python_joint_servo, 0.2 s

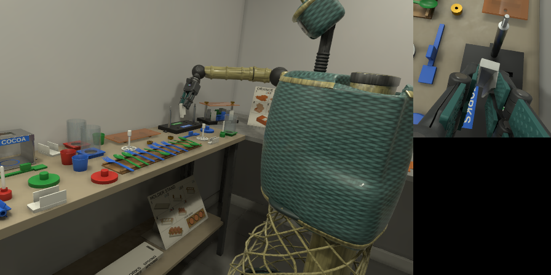R joints 108 40 73 84 -43 -71 -56, 825 -115 148, -13 56 -82, 99 5 -12, 20. Torso joints 539. Base. Camera -313 1017 404, 62 -74 -26, -75 -66 10
arm.servo_j([1.893, 0.706, 1.267, 1.470, -0.756, -1.244, -0.981])
arm.gripper.move(0.020)
torso.move(0.539)
base.move(0.000, 0.000, 0.000)

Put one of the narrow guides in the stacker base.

arm.servo_j([1.811, 0.714, 1.337, 1.434, -0.789, -1.125, -1.200])
arm.gripper.move(0.000)
